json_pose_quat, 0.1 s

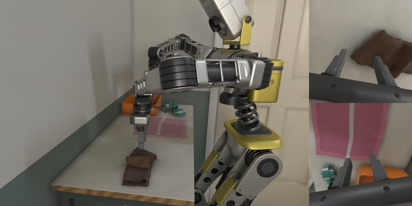R 349 -239 961, 0 0 -100, 98 18 0, 37. L 402 111 850, 0 0 -100, 9 100 0, 56. Base. Camera 377 919 1227, -2 -96 -26, -100 2 2
{"right": {"position": [0.349, -0.239, 0.961], "rotation": [0.001, -0.641, -0.767, -0.001], "gripper": 0.037}, "left": {"position": [0.402, 0.111, 0.850], "rotation": [0.000, 0.047, 0.999, -0.001], "gripper": 0.056}, "base": [0.000, 0.000, 0.000]}

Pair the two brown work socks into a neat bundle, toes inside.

{"left": {"position": [0.401, 0.109, 0.821], "rotation": [0.002, 0.047, 0.999, -0.002]}}
